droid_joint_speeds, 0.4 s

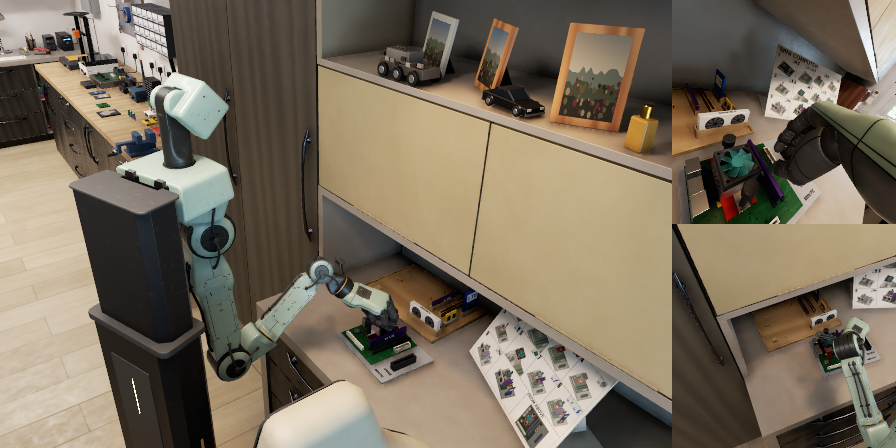R joints 24 -2 131 -31 -86 47, 471 -276 112, 28 -17 -95, 20 -95 23, 12, tips 19 40 149, 31 71 150, 8 72 150, -13 49 79. Torso joints 554. Base. Camera -702 -895 1148, 73 49 -47, 56 -83 1

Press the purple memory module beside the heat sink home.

[0.31, -0.07, 0.06, 0.65, 0.38, -0.81, 0.89, 0.000, 0.000, 0.000, 0.000, 0.000, 0.000, 0.000, 0.000, 0.000, 0.000, 0.000, 0.000, 0.000, 0.000, 0.000, 0.000]
